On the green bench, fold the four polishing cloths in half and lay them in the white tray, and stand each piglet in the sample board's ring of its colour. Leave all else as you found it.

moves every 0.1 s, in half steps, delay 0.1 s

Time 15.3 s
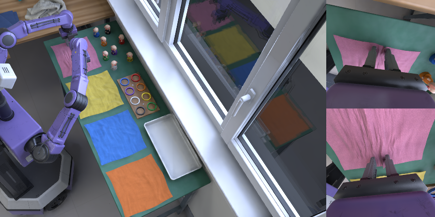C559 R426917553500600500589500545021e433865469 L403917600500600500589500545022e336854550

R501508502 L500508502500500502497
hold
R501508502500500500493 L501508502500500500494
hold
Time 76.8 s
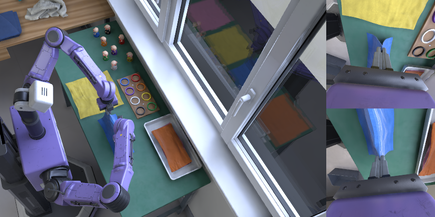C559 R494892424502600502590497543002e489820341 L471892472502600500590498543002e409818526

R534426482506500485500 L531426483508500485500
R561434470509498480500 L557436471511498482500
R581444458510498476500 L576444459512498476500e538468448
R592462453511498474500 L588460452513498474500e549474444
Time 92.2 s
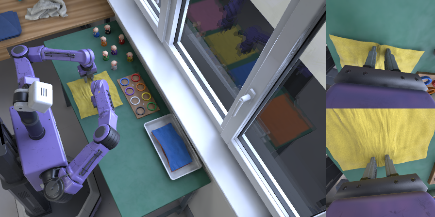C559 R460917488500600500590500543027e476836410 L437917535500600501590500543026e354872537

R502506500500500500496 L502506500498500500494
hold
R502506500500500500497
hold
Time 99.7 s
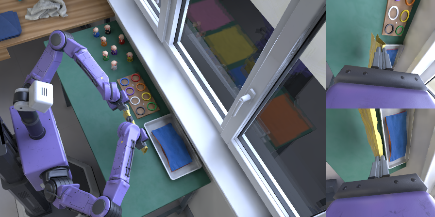C559 R519873418534592518582461541002e482819327 L495872466534593516583462542002e418813516

R583498440510502476500 L583496440512500476500e554494431
R584498447511500474500 L583496449513500474500e550498432
R589502458511500472500 L590502461514500470500e547506438
R598506471514500470500 L599506475514500468500e548514442
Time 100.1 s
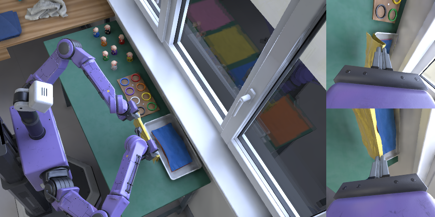C559 R533873408547585523576448538002e480826316 L510872455546586523577449539002e428812504

R602510489514500468500 L603510491515500467500e543520451
R600512503515502467500 L600512505517500465500e539522460
R593510517518502463500 L590510519518500463500e530522470
R582508527518502461500 L581508529518500461500e524520477
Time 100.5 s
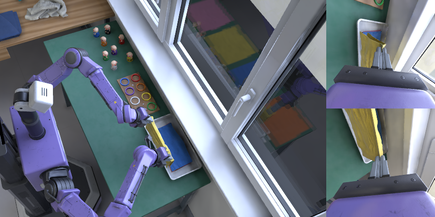C559 R550874405561573530566432533002e481832313 L527874452561574530566432533002e436815495

R574508535518500461500 L573506537518500461500e518518484
R567508537518500463500 L568508540519500464500e518520486
R561510536514500468500 L561510538516500469500
R554512532512500476500 L555514535513500474500
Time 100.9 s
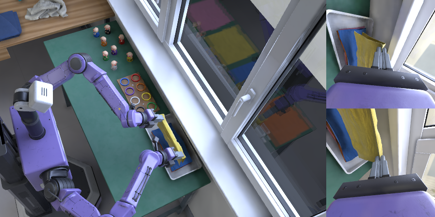C559 R564876410575555537549416525002e485835316 L540875458575555537549417525002e440819492

R547516528508500484500 L546516530508500484500
R541520525507500489500 L543518527507500489500
R538522522504500493500 L537522524
R534522519 L534524521503500495500
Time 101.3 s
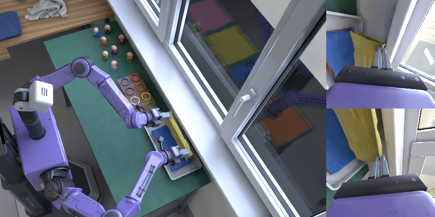C559 R573879416581544540539410520002e489838321 L549878463581544540539410520002e444823490

R527522515 L527522517
R522520512 L519520513e512522501
R514516510500502498500 L514516512e510518502
R509512506 L508512508e508514502
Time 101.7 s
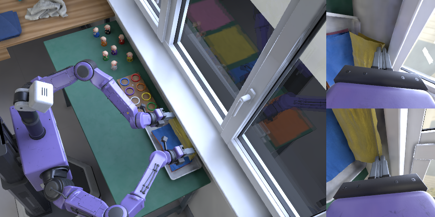C559 R578883418581542540537409519002e492840325 L555882465582542540537409519002e446827489

L505508505
hold
R501500502502500500500
hold
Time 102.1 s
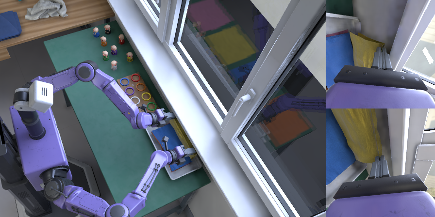C559 R579885419582541540537409519002e493840327 L556884466582542540537409519002e447829489

hold
hold
hold
hold
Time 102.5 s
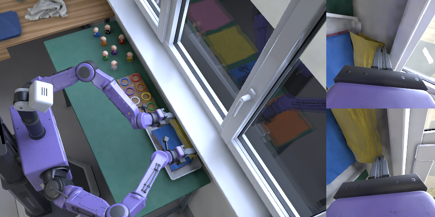C559 R579885419582541541537409519002e493841327 L556884466582542540537409519002e447829489

hold
hold
hold
hold
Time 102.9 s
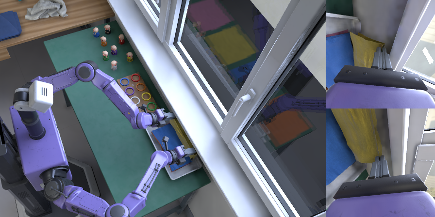C559 R579885419582541541537409519002e493841327 L556884466582542540537409519002e447829489

hold
hold
hold
R498500500
R494500499499502504500 L496502501499498504500
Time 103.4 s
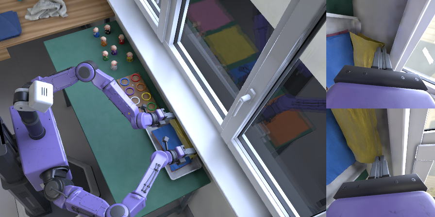C559 R579885419582541541537409519002e493841327 L556884466582542540537409519002e447829489

R488502497496502509500 L490506498498498508500
R483508494494502515500 L483510494495500513500
R477514492491500518500 L477516492493500519500
R472520489491500520500 L474522489491500520500
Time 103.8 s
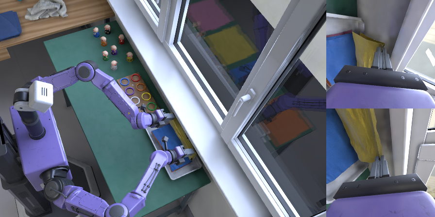C559 R577886418579547539542412521002e493839326 L554885465579547539542411521002e447828489

R470522486490500522500 L472528487491500520500
R470530486490500522500 L471534484491500520500
R470534486491500520500 L470536486491498520500
R470538486491502520500 L470538486491498520500e502512509
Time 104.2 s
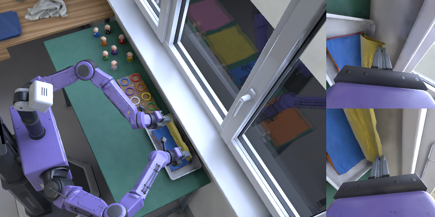C559 R572890416573558536552419526002e492836326 L549890463573558536552419526002e446828490

R470536486491502520500 L470536486491500520500
R470536486491500520500 L470534486491500520500
R470534486488500522500 L472534487491500520500
R471532484488500522500 L473534485488500522500
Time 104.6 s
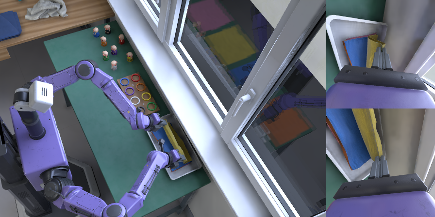C559 R567897413565568533561427530002e491835326 L544896460565568533561427530002e447830492

R473530485488500524500 L473532485488500524500
R472530487490500524500 L472530487488500524500
R472530487490500524500 L472528487490500524500
R472528487488500522500 L472528487490500522500
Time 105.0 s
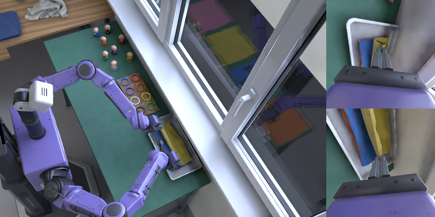C559 R562902411555579528571438535002e491834326 L539902458555579527570438535002e447831493

R473528485488500522500 L473528485490500522500e506520508
R476524488491500520500 L476524488491500520500
R480520491491500518500 L480520491491500518500
R484516492492500515500 L485516492493500513500
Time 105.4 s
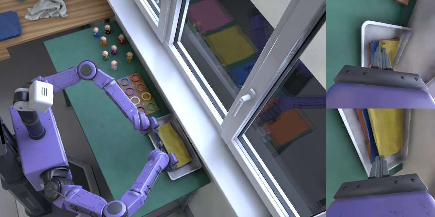C559 R558907408544587522578450538002e492834328 L535907455544587522578450538002e448834494

R489510493495500511500 L489512495496500509500
R493506496 L493508496497500505500
hold
L498500500
